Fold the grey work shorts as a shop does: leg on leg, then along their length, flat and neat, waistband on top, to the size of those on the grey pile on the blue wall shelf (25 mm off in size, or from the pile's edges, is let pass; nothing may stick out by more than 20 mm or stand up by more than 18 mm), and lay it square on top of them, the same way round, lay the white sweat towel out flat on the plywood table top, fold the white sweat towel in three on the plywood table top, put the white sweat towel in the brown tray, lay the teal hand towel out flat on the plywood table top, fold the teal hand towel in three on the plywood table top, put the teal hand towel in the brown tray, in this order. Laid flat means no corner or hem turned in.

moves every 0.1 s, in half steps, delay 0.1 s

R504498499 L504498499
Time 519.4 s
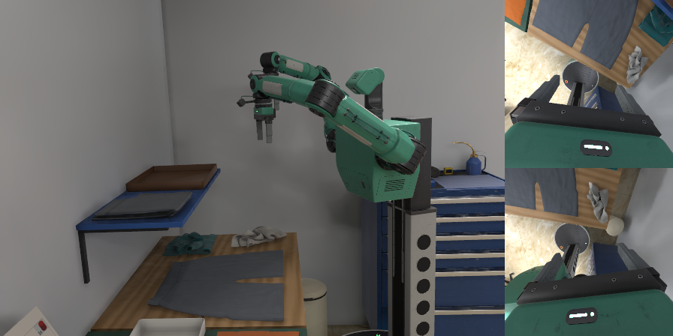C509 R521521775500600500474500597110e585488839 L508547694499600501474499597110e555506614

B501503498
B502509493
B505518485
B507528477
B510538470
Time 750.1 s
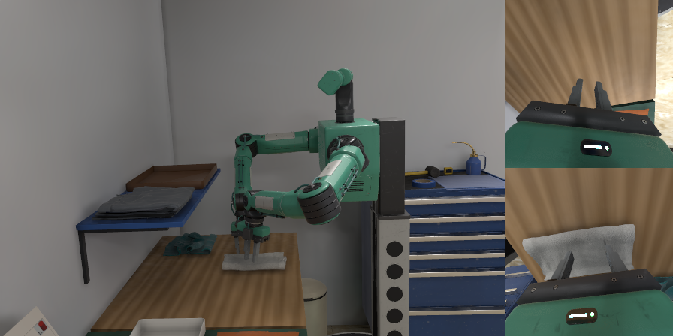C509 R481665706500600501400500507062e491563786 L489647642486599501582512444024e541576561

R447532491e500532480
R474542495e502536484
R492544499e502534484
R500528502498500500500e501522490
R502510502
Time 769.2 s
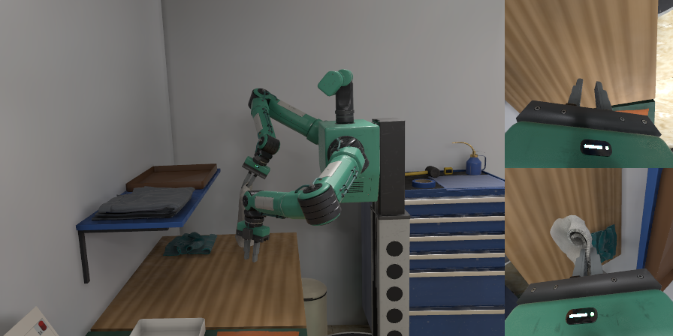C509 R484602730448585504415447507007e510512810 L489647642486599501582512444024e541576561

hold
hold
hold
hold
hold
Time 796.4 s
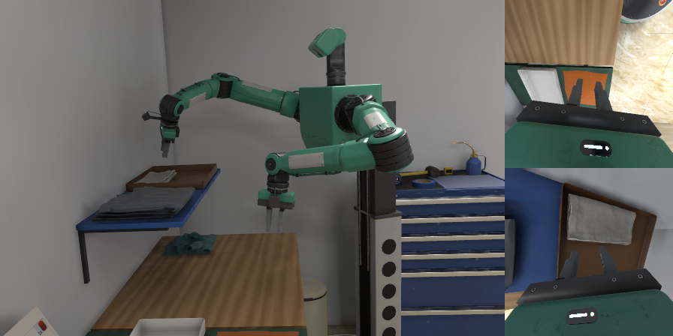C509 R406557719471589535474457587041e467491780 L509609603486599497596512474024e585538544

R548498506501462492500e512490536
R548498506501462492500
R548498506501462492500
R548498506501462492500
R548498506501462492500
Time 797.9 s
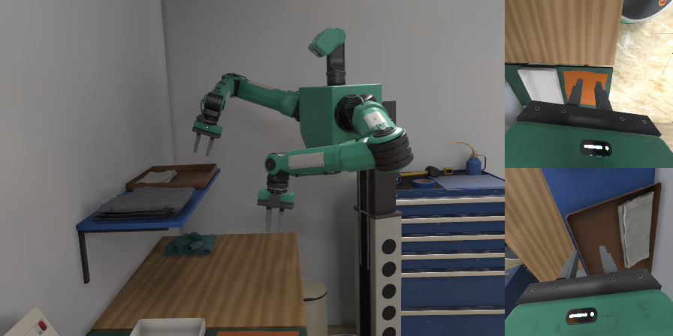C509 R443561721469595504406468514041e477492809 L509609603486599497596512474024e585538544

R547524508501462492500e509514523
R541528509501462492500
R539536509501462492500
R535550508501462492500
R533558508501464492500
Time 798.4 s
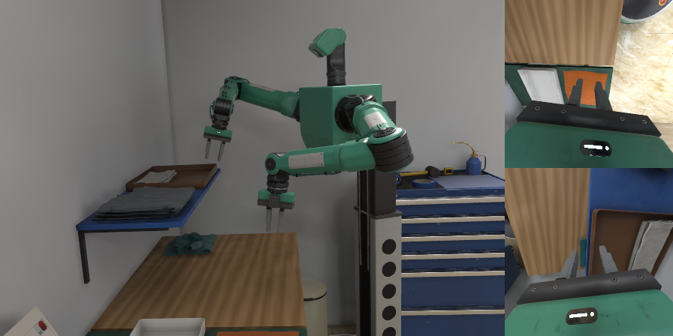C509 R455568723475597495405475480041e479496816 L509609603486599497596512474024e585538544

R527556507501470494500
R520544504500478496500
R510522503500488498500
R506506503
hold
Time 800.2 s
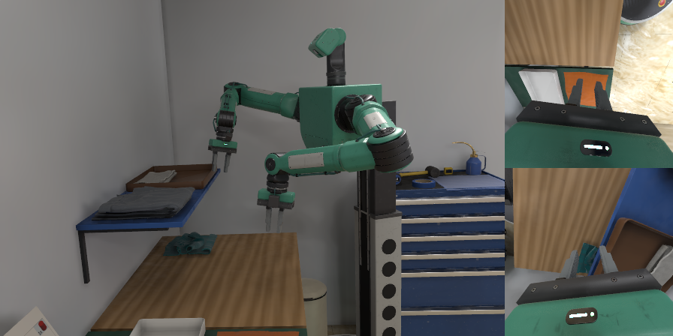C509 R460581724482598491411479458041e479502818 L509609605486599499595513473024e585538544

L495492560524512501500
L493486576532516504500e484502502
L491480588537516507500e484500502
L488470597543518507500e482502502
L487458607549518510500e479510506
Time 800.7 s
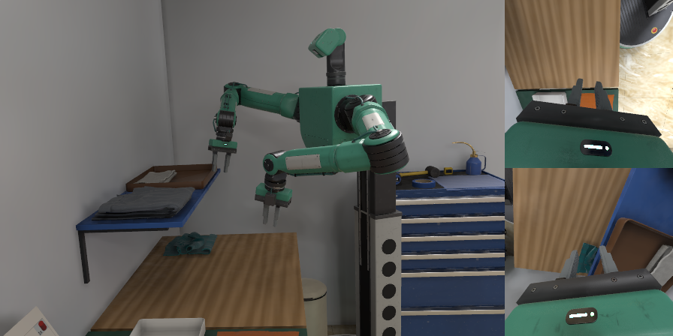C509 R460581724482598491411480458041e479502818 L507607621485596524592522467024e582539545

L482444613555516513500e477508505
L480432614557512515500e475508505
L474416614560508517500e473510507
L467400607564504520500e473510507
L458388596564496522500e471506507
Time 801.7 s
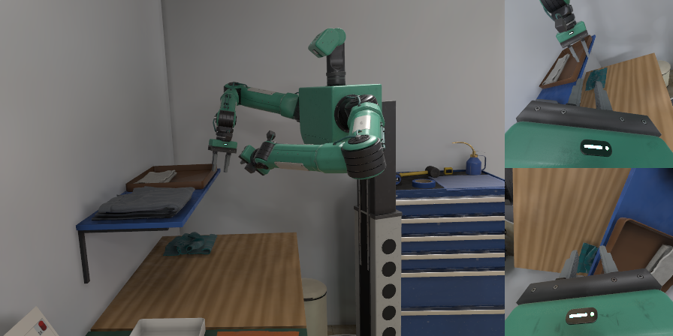C509 R460581724482598491411479458041e479502818 L489564668465527590574567509024e568543548

L411426483538448505500e468516512
L409448467529444497500e466518516
L415480455518444486500e466514516
L422506448509444479500e466512516
L436532448499446472500e466512516
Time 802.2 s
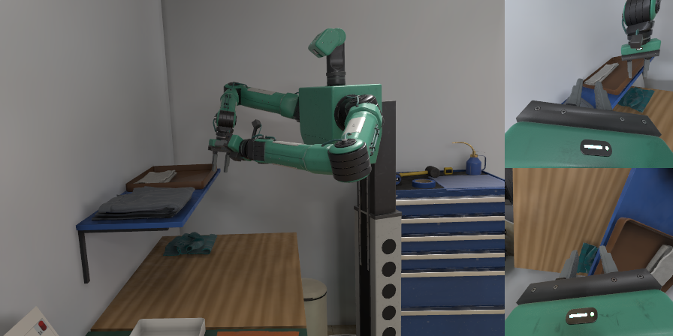C509 R460581724482598491411479458041e479502818 L464545663425498566553557562024e560545551

L454556450490450463500e464508518
L475574455483456456500e463508520
L495584459476464451500e468510516
L516590466472474448500e470506516
L533590474470482446500e470502514
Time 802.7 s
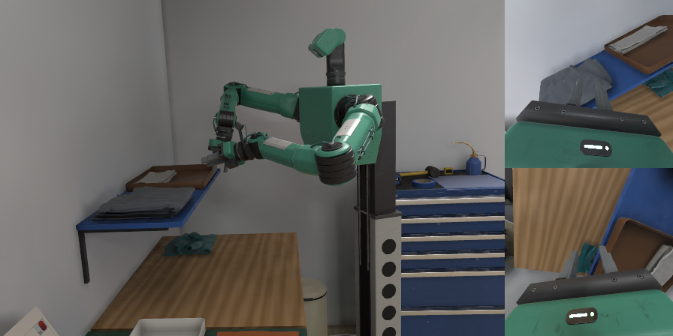C509 R460581724482598491411479458041e479502818 L453560651410532529542549577024e551548555

L551584480468490446500e470502516
L562576483469498444500e472504519
L572566489469504444500e472502517
L576554491470508448500e474502515
L576542491474512452500e478504515
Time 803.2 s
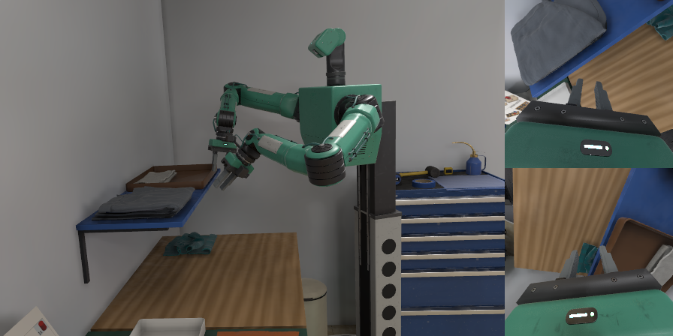C509 R460581724482598491411479458041e479502818 L466582645436576508560544566024e545549559

L573532493477514455500e480504514
L567522492481514461500e482502514
L559514493482514466500e485502508
L549508494485512472500e487502508
L541504495489510476500e489502507
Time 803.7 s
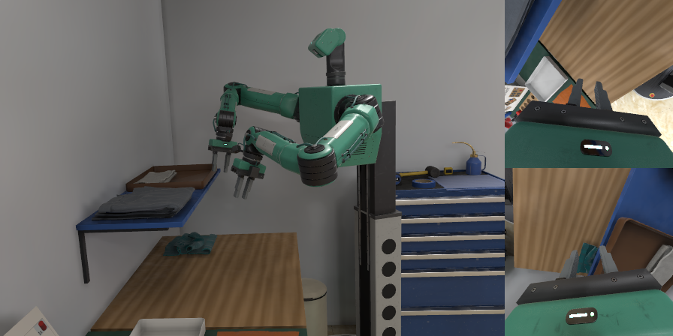C509 R460581724482598491411479458041e479502818 L484590643469595496582529549024e540549562

L531502496492508483500
L521500496495506489500
hold
hold
hold
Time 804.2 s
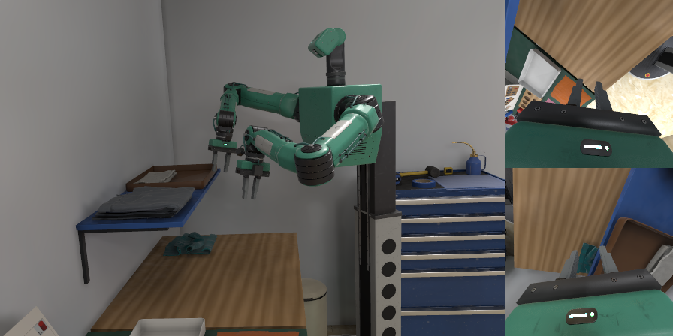C509 R460581724482598491411480458041e479502818 L491591642481598491588521542024e539549563

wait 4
B500500499
B499498491
B497495478
L504498502 B494491463
B492488449
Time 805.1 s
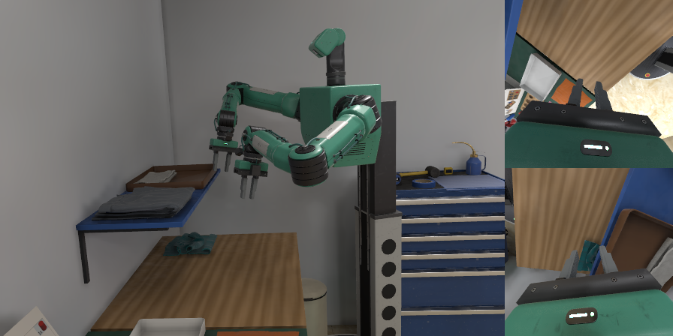C509 R461581730481598492410480462041e482502822 L488591647481598492590521539024e535549566

B491485437
B490484431
B489483427
B488482425
B489483428
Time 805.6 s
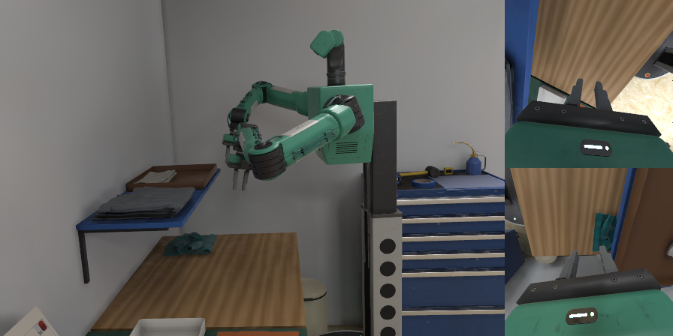C509 R474581771480598496403480485041e514502853 L481591684480598497597521516024e508549591

B490485433
B492487442
B493489455
B495492470
L499500494 B498496484
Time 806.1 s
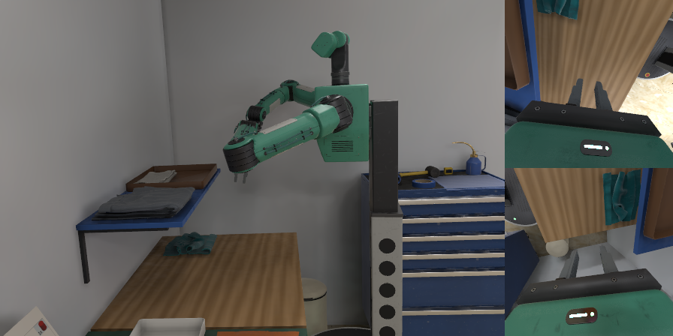C509 R493581803479598500402479505041e552502875 L481591716479598501598521495024e487549621

hold
hold
hold
hold
hold
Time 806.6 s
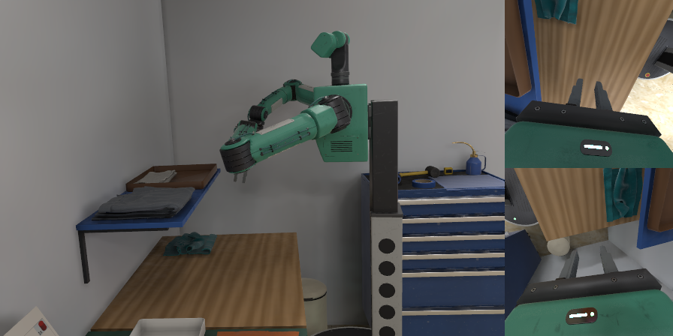C509 R494581804480598501402480507041e557502878 L481591718480598502598521494024e485549625

R504500500 L504498500
R502506498e496508498 L502506498e500508500
R500516498e496520498 L500518498e500520500
R500528498e498532500 L500530498e500532502
R502538498e498540500 L502538498e500540502
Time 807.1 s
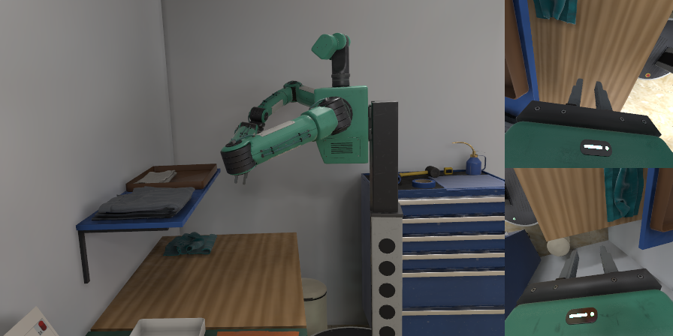C509 R494583805480598501402480507041e557504878 L481594718479598501598521494024e485551625

R504548500e496548500 L502548500e500548500
R502552500e494550499 L502552500e502548500
R502544498e496544500 L502544498e500542500
R502542498e496544498 L502542498e500542500
R502542498e496544500 L502542498e500544500
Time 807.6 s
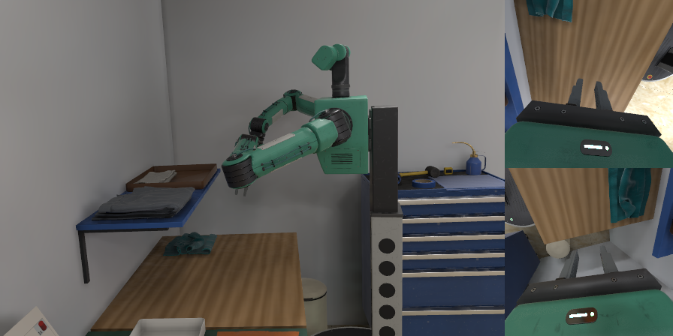C509 R494596805480598501402480507041e556516878 L481606718479598501598521494024e485562625

R502540498e496542500 L502540498e500544502
R502538498e498542498 L502540498e500542502
R502540498e498544500 L502542500e500544502
R502540500e498544500 L502540500e500542502
R502536500e498540500 L502534498e500538502
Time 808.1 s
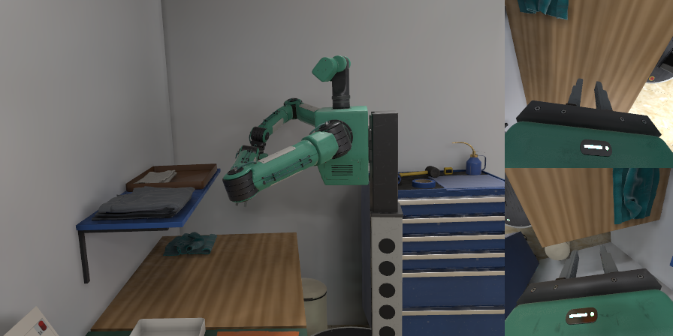C509 R494607804480598501402480507041e556527878 L481618718479598501598521494024e485574625

R502536498e498538498 L502534498e498538500
R502540498e498542498 L502540498e500544500
R502542498e496546500 L502544498e500546502
R500540500e498544500 L502542500e500542502
R502538500e498540500 L502538500e500540502
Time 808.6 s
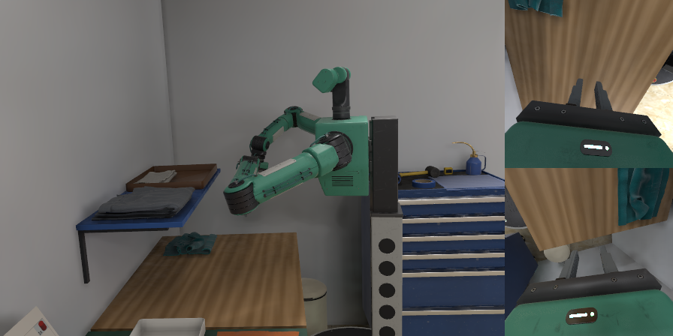C509 R494618804480598501402480507041e556538878 L481628718479598501598521494024e485585625

R502536498e498538500 L502536498e500538502
R502538498e498540498 L502538498e500540500
R502536498e498542498 L502536498e498540502
R502526500e500536500 L502526500e498536502
R502514500e500522500 L502514500e498522502
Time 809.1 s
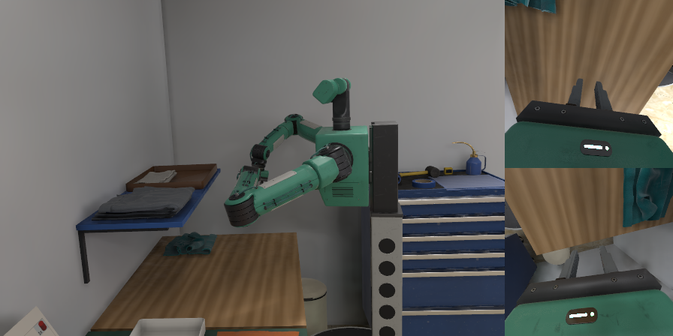C509 R494628805480598501402480507041e556548877 L481638718479598501598521494024e485595625

R502504498
L502500498
hold
hold
hold
R498520502 L499514512500500500518
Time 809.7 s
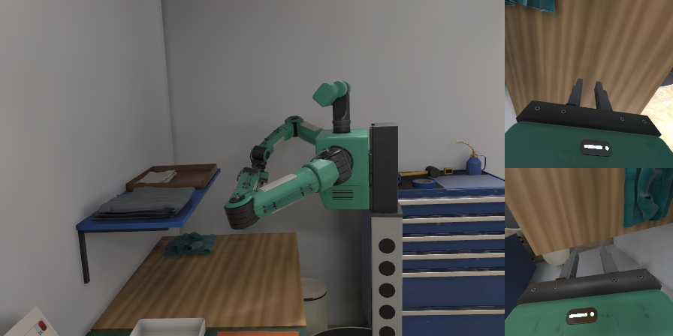C509 R494629804479598501402479507041e557551878 L481639718479598501598521494024e485598625

R492540503 L495528524
R483558504 L489542537
R477568503 L484548544
R473568505 L484548548
R469564504e471528488 L482546546
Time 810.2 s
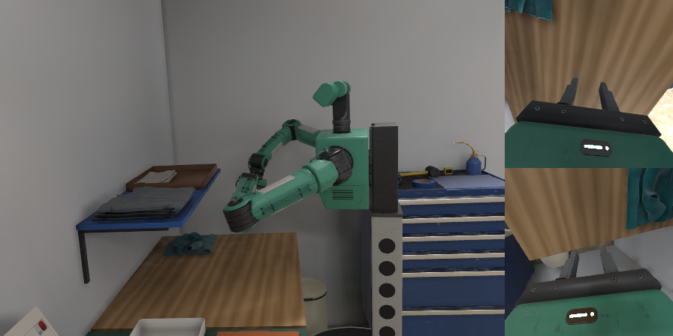C509 R491641805480598501402480507041e553556877 L479648725480598501598520494042e483602632

R465560504e468526484 L482544546
R463554504e466524482 L480540546500502500500
R459552503 L476538547
R457548505 L472536545
R451544504 L465536542
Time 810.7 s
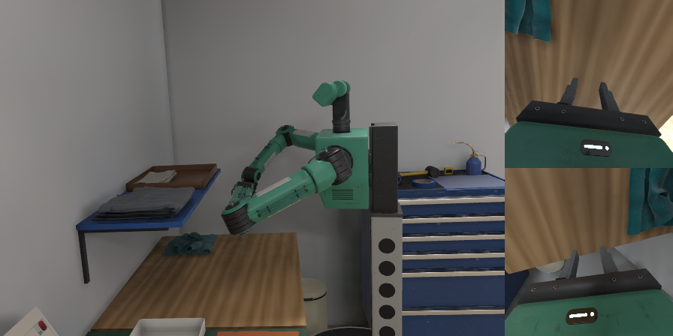C509 R481657807480598501402480506041e545563872 L473659738480598501598520493042e482608644

R443538505 L455532541502500502500
R437536504 L447528540
R435532502 L443526535
R445524501e465518470 L450518528
R460514501e473508476 L463512520
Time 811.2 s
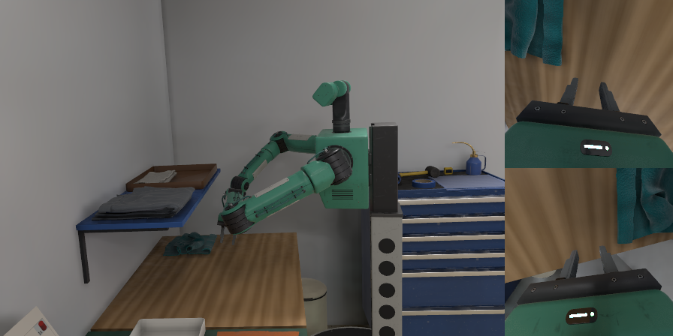C509 R466668809480598501402480506041e536571866 L461668749480598501598520493042e481611655

R480504500e484504486 L481504510
Re495504493
hold
hold
hold
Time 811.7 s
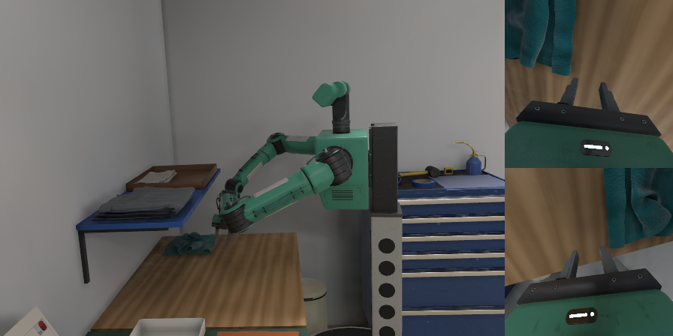C509 R460670809479598501402479506041e532571863 L456670752479598501598521493042e480611659

hold
Re504522502
R500498498e513548510
Re522570515
Re525574513
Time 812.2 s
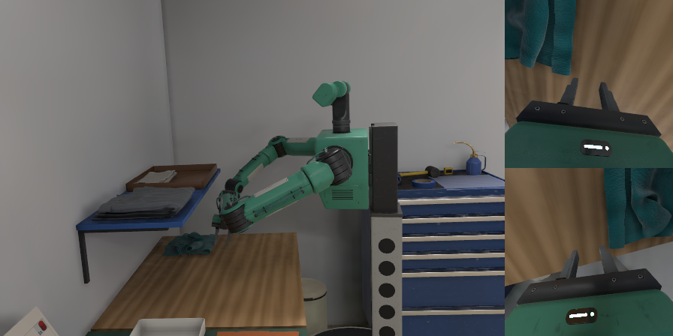C509 R460670809480598501402479506041e534576864 L456670752479598502598521493042e480611659

Re525574509
R500496500e522572503
Re522572499
Re521572494
R500498498500500502500e521572491
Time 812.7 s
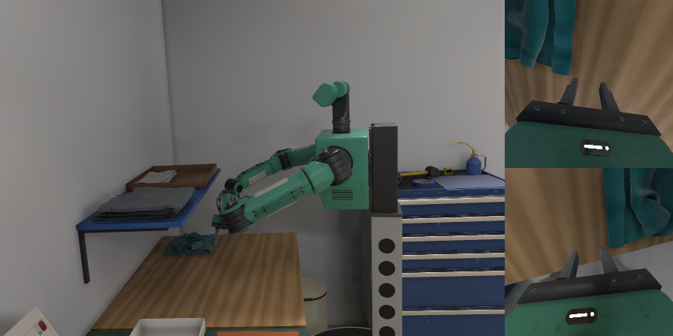C509 R460670809480598501402480506041e541595867 L456670752479598502598521493042e480611659

R500498498e520572486
Re519570480
Re517572476
Re518570472
R502498500e516566470
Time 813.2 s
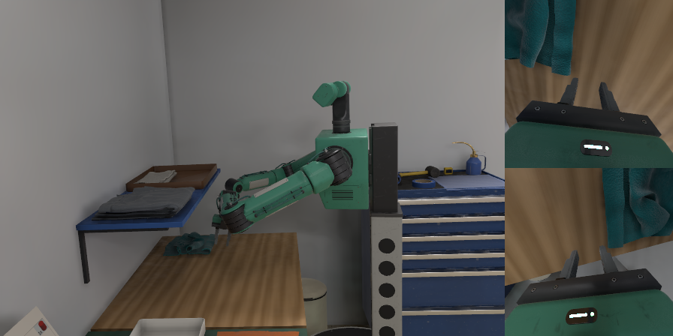C509 R460670809479598501402479506041e547613863 L456670752479598501598521493042e480611659

Re509540479
hold
hold
hold
R500498498 L502498500e505514505
Le517538506
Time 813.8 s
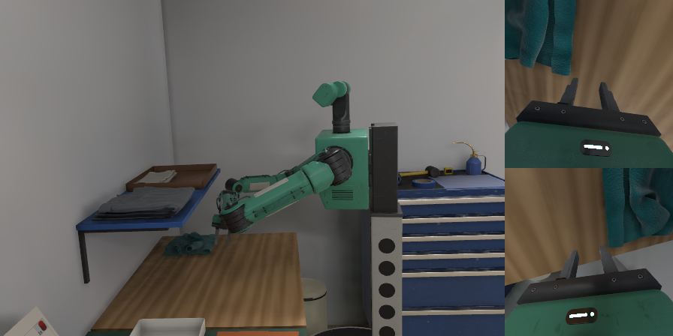C509 R460670809479598501402479506041e549622860 L456670752479598501598521493042e480611659

R502498498500502500500 Le527558507
Le533562510
Le535562514
Le527546513
hold
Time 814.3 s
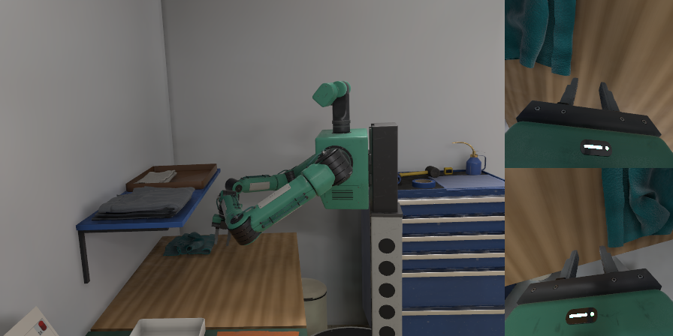C509 R460670809479598501402479507041e549622860 L456670752480598502598520493042e487624660

hold
hold
R490500499 L492500501500500500500
R478502499500500496500 L480500502500500498500
R468504500501500494500 L469502504501500494500
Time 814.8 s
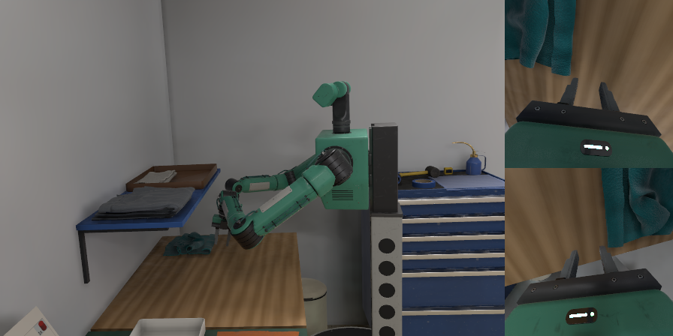C509 R459670809479598501402479507041e549622859 L455670752480598501598520493042e488627661

R462504501499500494500 L463504506499500492500
R458506501499500494500 L461504505499500494500
R457504503501500494500 L461502505501500494500
R460504501501500494500 L463502506501500494500
R460504501501500494500 L463504506501500494500
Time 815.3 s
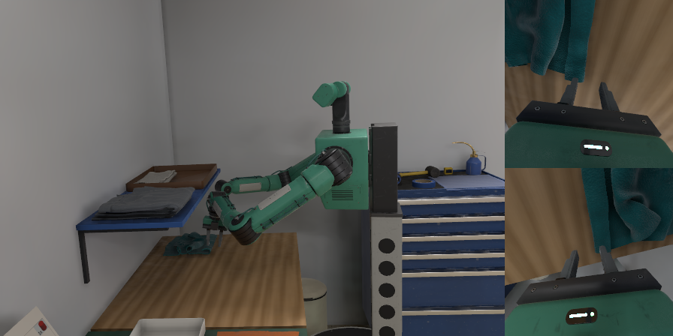C509 R449672810486599501401485507041e540621852 L446671754486599501599514493042e486624666

R468504502499500494500 L469504504499500496500
R478502501 L477500503500500498500
R490498499 L490498501500500498500
R498498498
hold
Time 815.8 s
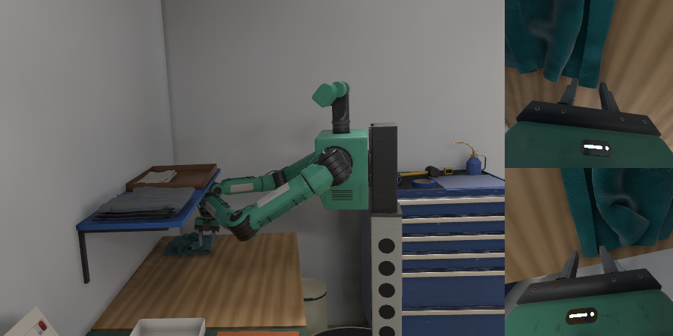C509 R441673810490599500401490507041e533619847 L438672755490599501599510493042e485622671

L502498500
R502498500500500500489 L500498500500500500489
R498498502500500496500 L498498500500500498500
R493498505501500492500 L494500501501500494500
R491502507499500490500 L488502503499500490500
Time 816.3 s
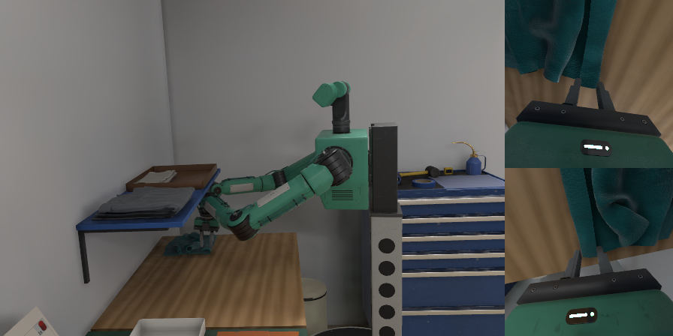C509 R441673811490600500401490507030e533619846 L438672755491600501599509493031e485622671

R491504509499500488500 L486506502499500488500
R491506507499500488500 L488508501499500488500
R494508503499498488500 L492510499499500488500
R498514502499500488500 L494514499499500490500
R500518500499500490500 L496520500499500492500
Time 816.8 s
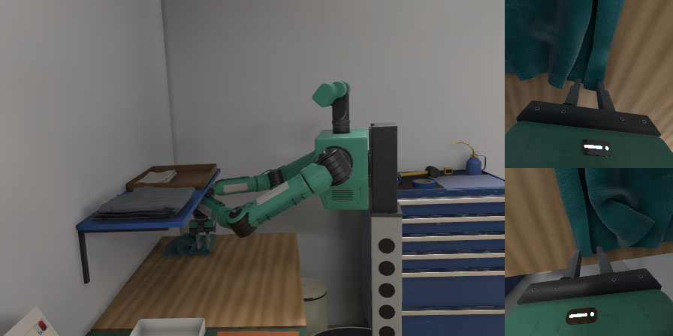C509 R438675813501600500400501507030e527616841 L435675756501600500600499493031e484620677

R502522500501500494500 L498522500499500494500
R502518498500500496500 L500518498500500496500
R502510498 L502510498500500498500
hold
hold
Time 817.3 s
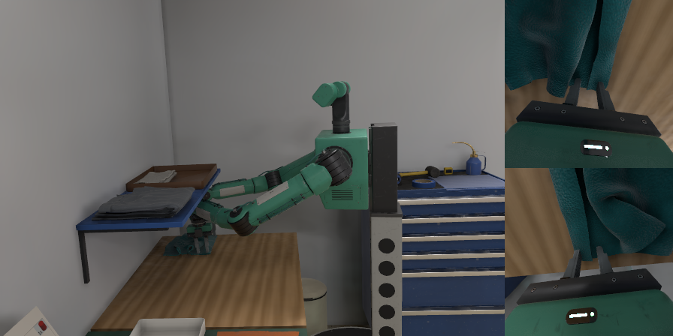C509 R438680813507600499401507507030e524617837 L434680756507600500599493493031e485621680

hold
L502498498500500500500
R502500500500500496500 L502500498501500494500
R502500500499500490500 L502500498499500490500
R502502498498500486500 L502502498500500486500
R502502498500500486500 L504502499500500486500
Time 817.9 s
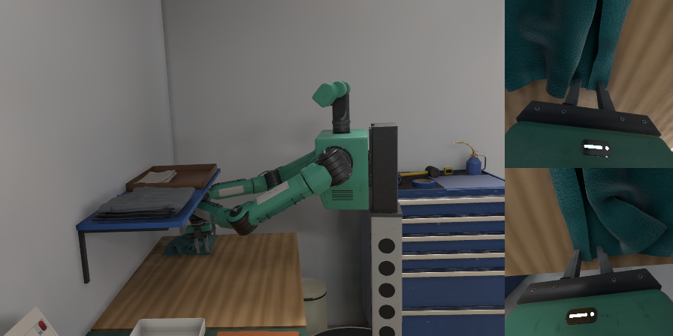C509 R438680813511599499401511507030e523616835 L434680756511599499599489493031e485620682

hold
hold
hold
R502500498500500498497 L502502498498500500497
hold
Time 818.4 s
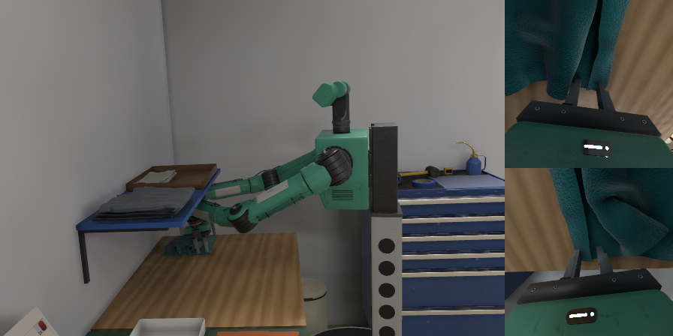C509 R438680813517599499402517507030e520614831 L434680756517599499598483493031e485619685

R504500499500500500497 L504502499500500500497
hold
R504500499500500500497 L504500499500500500497
R502500498
R502500498500500500497 L502502498500500498497
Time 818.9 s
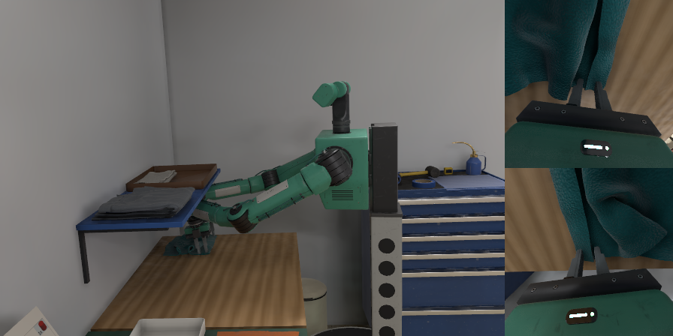C509 R438681813517599499402517507022e520614831 L434680756517599499598483493023e485619685

hold
R502500498500500500497 L502500498500500500497
hold
R502498498500500500497 L502500498500500500497
hold
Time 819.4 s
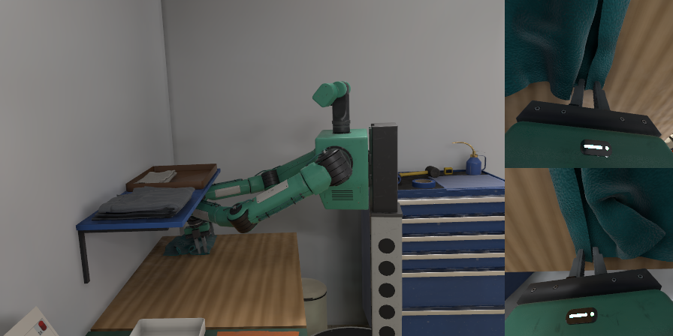C509 R438681813517599499402517507016e520614831 L434680756517598499598482493018e485619685

R502500500500500500497 L504500499500500500497
hold
R502498498500500500497 L502500498500500500497
hold
R502500498500500500497 L502500500500500502497
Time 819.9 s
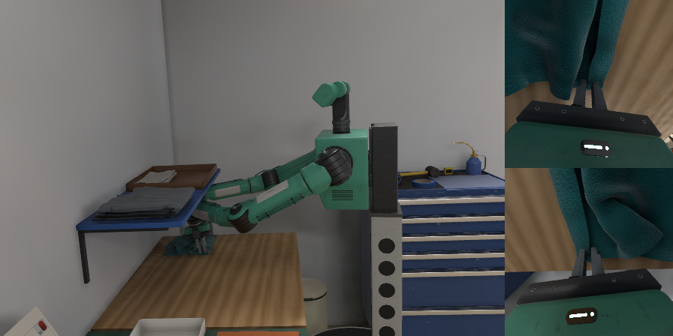C509 R438681813517598499402517507010e520614831 L434680756518598499598482493012e485619685

hold
R502500500
hold
L502500498500500500497
L502500498500500500507
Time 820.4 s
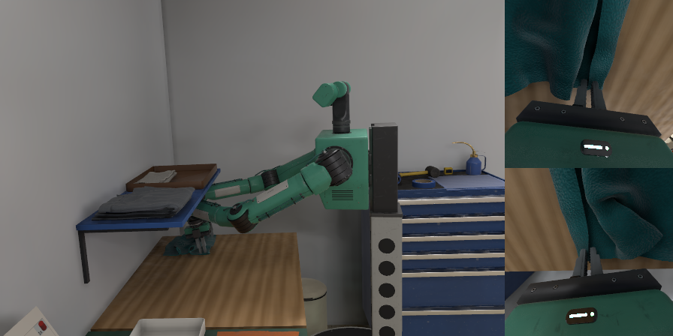C509 R438680813518598499402518507007e520614831 L434680756517599499598483493010e485619685

L502502498500500500507
hold
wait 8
L502502498500500500490
hold
hold
